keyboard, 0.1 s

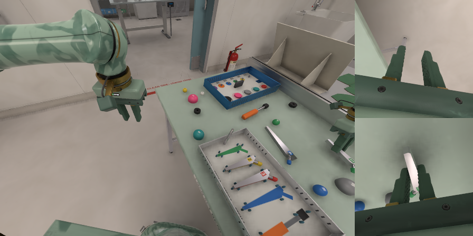R 591 425 215, 7 94 -34, 98 -1 17, 14. L -139 294 255, 0 100 0, -99 0 11, 28. Base. Camera 456, 0 76 65, 100 0 0

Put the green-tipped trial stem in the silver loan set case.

R> a22 r13 q5 x14
